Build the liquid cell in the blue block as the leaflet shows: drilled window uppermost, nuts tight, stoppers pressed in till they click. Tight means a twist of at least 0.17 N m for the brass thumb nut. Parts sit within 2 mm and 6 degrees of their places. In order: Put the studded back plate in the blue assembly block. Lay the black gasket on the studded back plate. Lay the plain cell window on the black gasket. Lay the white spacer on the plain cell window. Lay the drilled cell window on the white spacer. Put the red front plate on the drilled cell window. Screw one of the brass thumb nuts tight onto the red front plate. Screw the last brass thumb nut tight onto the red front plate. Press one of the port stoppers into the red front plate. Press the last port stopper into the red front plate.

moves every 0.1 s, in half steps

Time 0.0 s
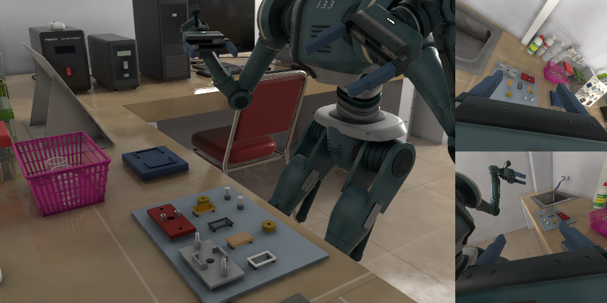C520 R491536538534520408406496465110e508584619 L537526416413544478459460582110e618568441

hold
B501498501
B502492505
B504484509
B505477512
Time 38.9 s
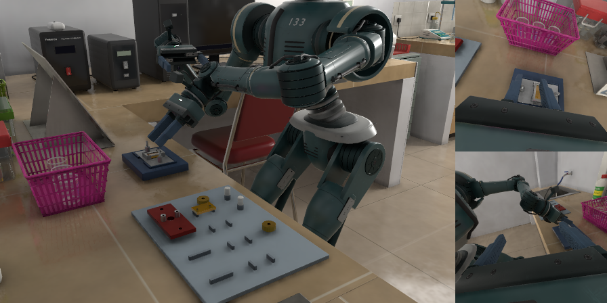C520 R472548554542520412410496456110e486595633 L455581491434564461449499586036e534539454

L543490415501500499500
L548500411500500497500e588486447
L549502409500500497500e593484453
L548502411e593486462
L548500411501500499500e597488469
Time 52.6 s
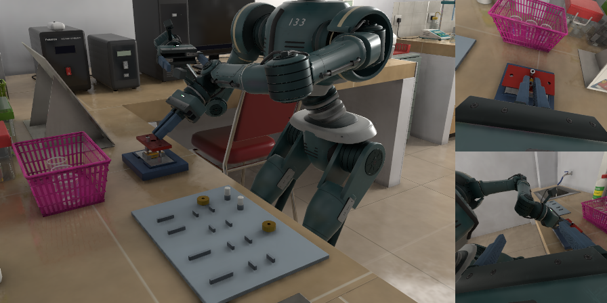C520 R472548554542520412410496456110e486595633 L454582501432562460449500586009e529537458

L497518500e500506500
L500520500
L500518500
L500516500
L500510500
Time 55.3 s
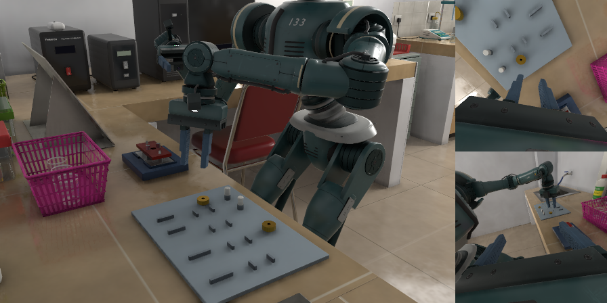C520 R472548554542520412410496456110e486595633 L482582453492599492403495526033e558536441

L531530446523476484500
L521546464513486490500
L512544481504494496500
L503536492
L500520497
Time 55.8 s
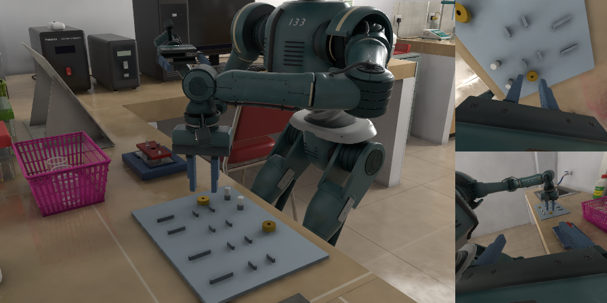C520 R472548554542520412410496456110e486595633 L486592446499600500401499516033e562540440

hold
hold
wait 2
L497514500
L496528498
L497528500
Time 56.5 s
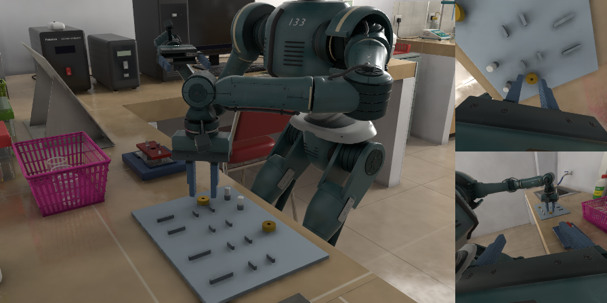C520 R472548554542520412410496456110e486595633 L485595446499600500401499516033e561542441

L499520501
hold
L500504500
L500500500500500500485
hold
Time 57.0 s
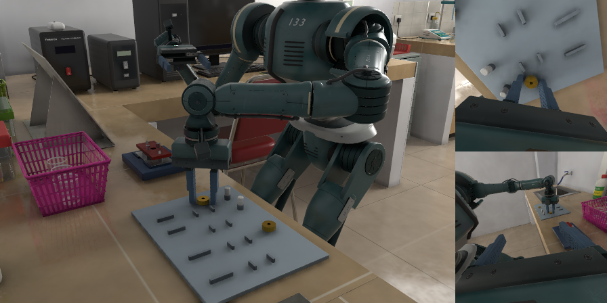C520 R472548554542520412410496456110e486595633 L485598446499600500401499516031e561543441

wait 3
L500500500500500500493
hold
hold
L500480500
L499458501
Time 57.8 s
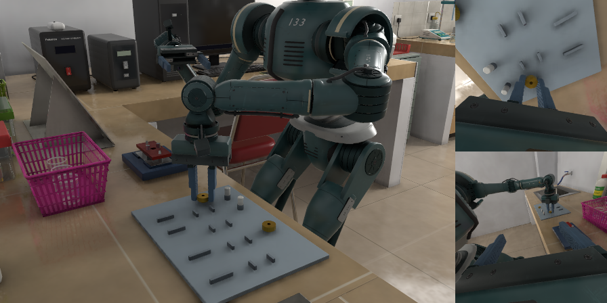C520 R472548554542520412410496456110e486595633 L485595446499600500401499516024e561542441

L497434506e494470497
L494420511e490464498
L487412524501496499500e476464504
L476416539501490499500e464462509
L464442558500484500500e454476516
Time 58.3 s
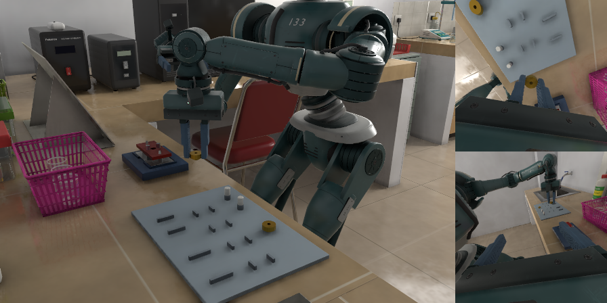C520 R472548554542520412410496456110e486595633 L481574453499600500401499511024e556533441

L454470577500480500500e438492525
L448490585500478500500e435498531
L445498588500478500500e437496535
L447502589500480500500
L447500589500480500500
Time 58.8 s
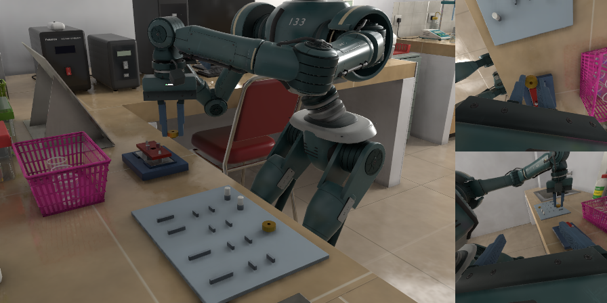C520 R472548554542520412410496456110e486595633 L466572477500600500400500491024e538531450

L447500589500478500500
L447500589501478501500
L448500588500480503500
L448500585499480501500
L453508578500480500500
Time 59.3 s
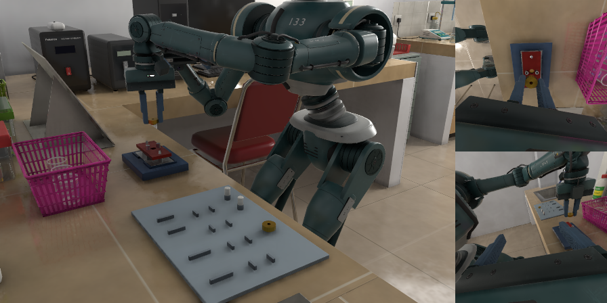C520 R472548554542520412410496456110e486595633 L452572501500600500404500471024e520530467

L460518568501482501500
L473528545501490501500
L487530521
L496520507
hold
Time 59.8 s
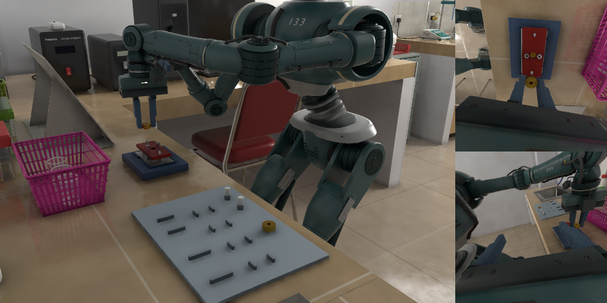C520 R472548554542520412410496456110e486595633 L447578510500600501407500464024e514532476

hold
hold
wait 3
L499512499
L499526499
L499532499497500500500
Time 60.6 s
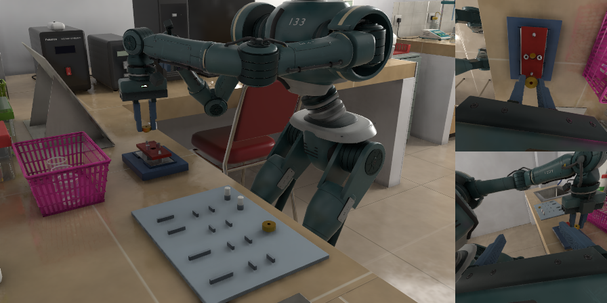C520 R472548554542520412410496456110e486595633 L447581510500600501406500465024e514534476

L499528499
L500524500
L500520500
L500514500
L500512500
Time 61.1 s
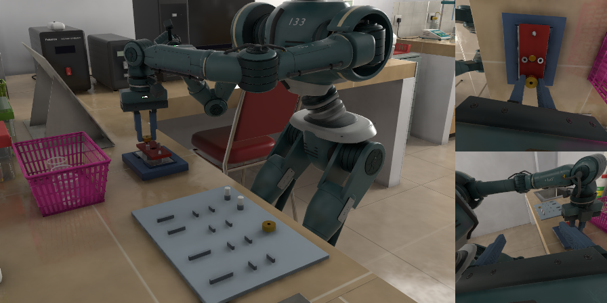C520 R472548554542520412410496456110e486595633 L446587510500600500406500465024e514536477

L501508499
L501508499
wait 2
L501508499500544500504
L501508499499590499500
L501508499500606497500
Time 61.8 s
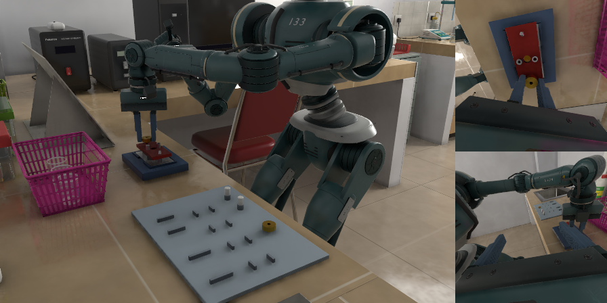C520 R472548554542520412410496456110e486595633 L446587510499600500400499497024e515536476

L501508499500606497500
L501508499499608499500
L500508497499608499500
L500508497499606499500
L500508497499606499500
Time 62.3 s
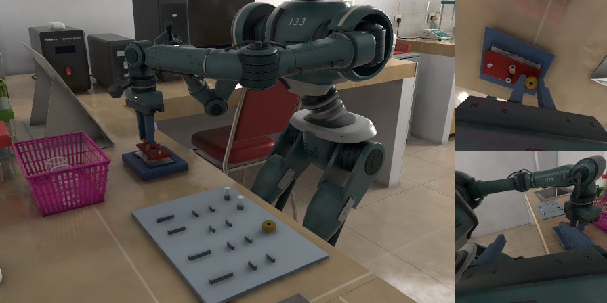C520 R472548554542520412410496456110e486595633 L446587510499600500445499584024e515535476

L500508497499606499500
L501508499499608499500
L501508499499608499500
L501506499497606497500
L500506500497606497500
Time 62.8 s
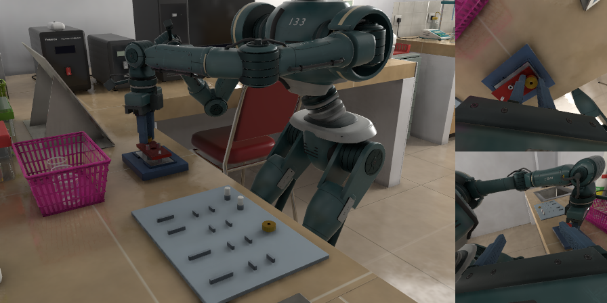C520 R472548554542520412410496456110e486595633 L446587510499600500542501591024e515533476

L500506500500606497500
L500506500500608497500
L500506500499608499500
L500506500499606499500
L500506500500608497500
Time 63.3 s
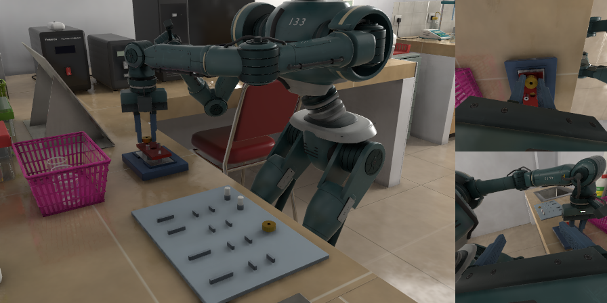C520 R472548554542520412410496456110e486595633 L446587510499600500599501513024e515532476

L501506499500608497500
L501506499499606499500
L501506499499606499500
L501506499500608497500
L501506499500608497500
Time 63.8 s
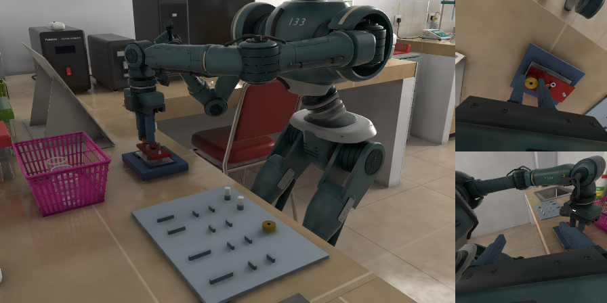C520 R472548554542520412410496456110e486595633 L446587510499600500563501422024e515532476

L501506499499606499500
L501506499499606499500
L501506499499600499500
L501506499499562499500
L501506499499522499500
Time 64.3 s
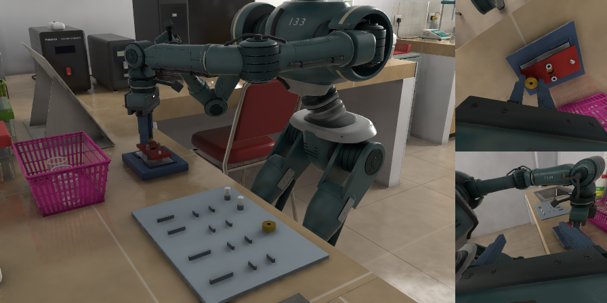C520 R472548554542520412410496456110e486595633 L446587510499600501481500402024e515531476

hold
hold
L500500500500500500500
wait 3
L501502499499456499510
L501504499500410500506
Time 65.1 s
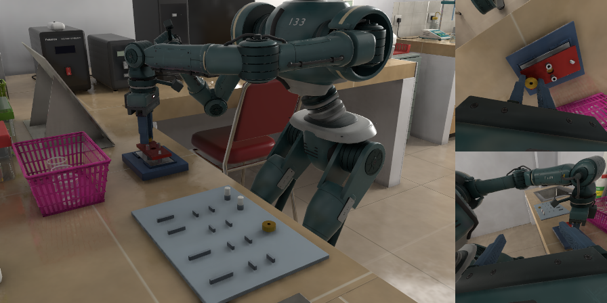C520 R472548554542520412410496456110e486595633 L446587510499600500493500400025e515531476

L501506499500396500500
L500502500500396500500
L500500500501394501500
L500498500501394501500
L500498500501396501500
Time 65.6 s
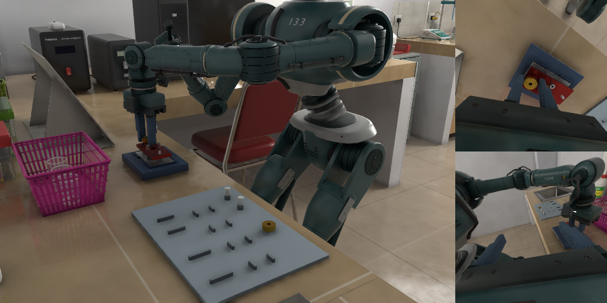C520 R472548554542520412410496456110e486595633 L447588509500600500581500441030e515532476

L499500501500394500500
L500500500500394500500
L500500500500396503500
L501500499500396503500
L500500500501394501500
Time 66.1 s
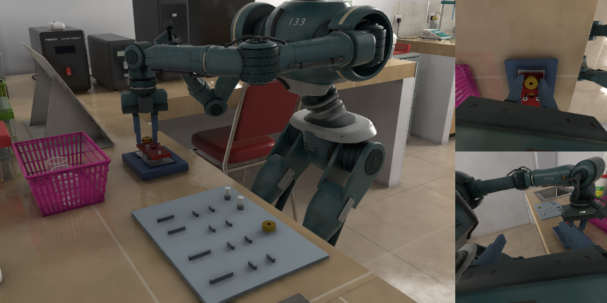C520 R472548554542520412410496456110e486595633 L447588509499600500593501538030e515532476

L500500500501394501500
L500500500500394500500
L500500500500394500500
L500500500501396501500
L500500500501396501500
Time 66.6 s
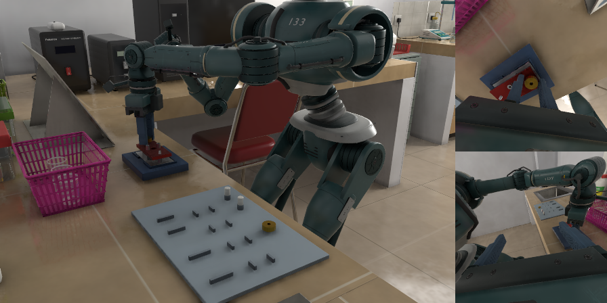C520 R472548554542520412410496456110e486595633 L446588510500600500517500599030e515533476

L500500500500394500500
L500500500500394500500
L500500500500394503500
L500500500500394503500
L500500500500394500500
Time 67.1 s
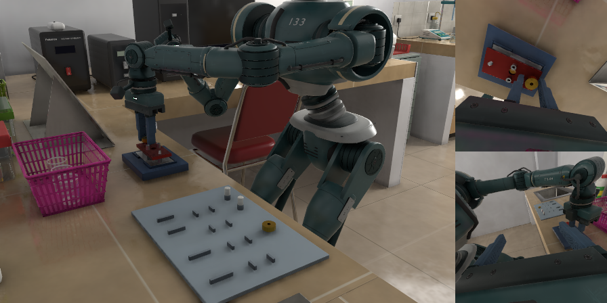C520 R472548554542520412410496456110e486595633 L446588509499600500425499566030e515533476

L500500500500396500500
L500500500501396501500
L500500500501394501500e499510501
L500500500501394501500
L500498500500396500500
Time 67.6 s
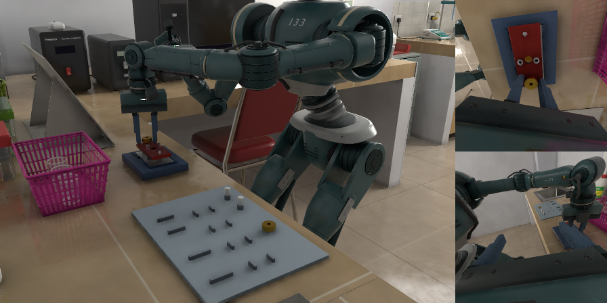C520 R472548554542520412410497456110e486595633 L446588509499600500404499471030e515535476

L500498500500402500500
L501500501500440500500
L500502500500480500500
hold
L500500500
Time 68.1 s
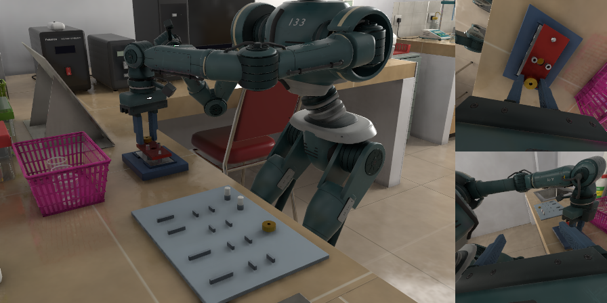C520 R472548554542520412410496456110e486595633 L446588509500600500428500431030e515535476

L500500500500508500488
L500500500500546500500
L500500500500586500500
L500500500499602499500
L500500500499606499500
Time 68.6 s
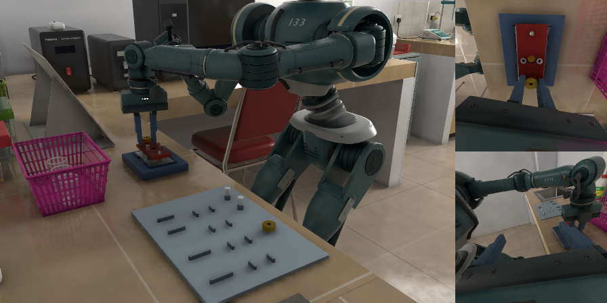C520 R472548554542520412410496456110e486595633 L446588509500600500402500478024e515534476

L500500500499606499500
L500500500499606499500
L500500500500606497500
L501500499500604497500
L501500499499606499500
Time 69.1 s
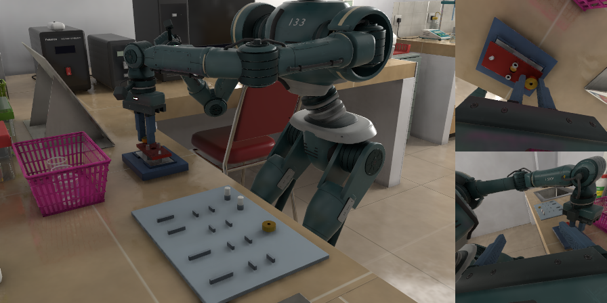C520 R472548554542520412410496456110e486595633 L446588510500600500430500571024e515533476

L501500499499606499500
L501500499499606499500
L501500499499606499500
L501500499499604499500
L501500499499606499500
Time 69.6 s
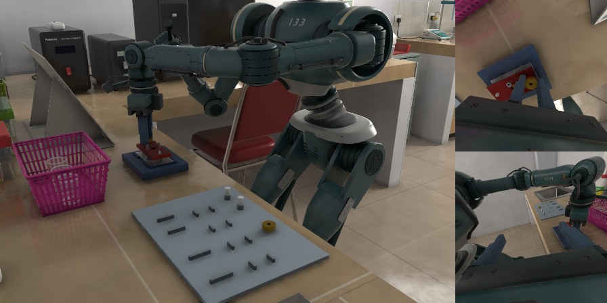C520 R472548554542520412410496456110e486595633 L446588510499600500514500599024e515533476

L501500499499606499500
L501500499499606499500
L501500499499606499500
L501500499499606499500
L500500497499606499500
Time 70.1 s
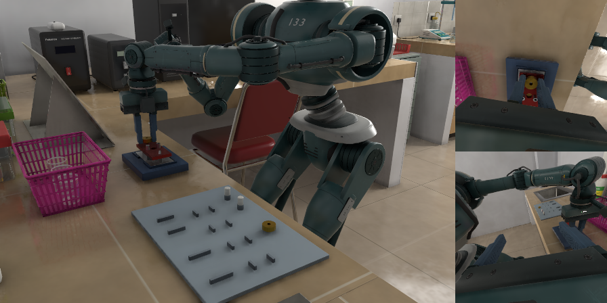C520 R472548554542520412410496456110e486595633 L446588510499600501595500531024e515532476

L500500497497606500500
L500500497497604500500
L500500497499604499500
L500500497499606499500
L500500497499606499500
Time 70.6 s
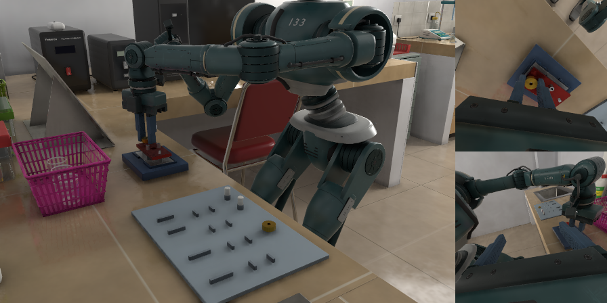C520 R472548554542520412410496456110e486595633 L446588510499600500576501435024e515531476

L500500497499606499500
L500500497499606499500
L500500497499606499500
L500500497497598500500
L499500499497560500500
